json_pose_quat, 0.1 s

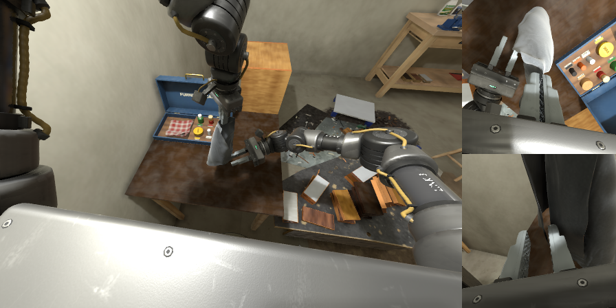R 457 49 170, -41 88 -24, 90 43 0, 24. L 489 87 362, 6 8 -99, 76 64 10, 2. Head 8 56. Camera 121 10 717, 55 8 -83, 14 -99 0
{"right": {"position": [0.457, 0.049, 0.170], "rotation": [0.520, -0.422, -0.665, -0.330], "gripper": 0.024}, "left": {"position": [0.489, 0.087, 0.362], "rotation": [0.010, 0.419, 0.907, 0.050], "gripper": 0.002}, "head": [0.141, 0.979]}

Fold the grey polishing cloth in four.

{"right": {"position": [0.450, 0.062, 0.166]}, "left": {"gripper": 0.005}}
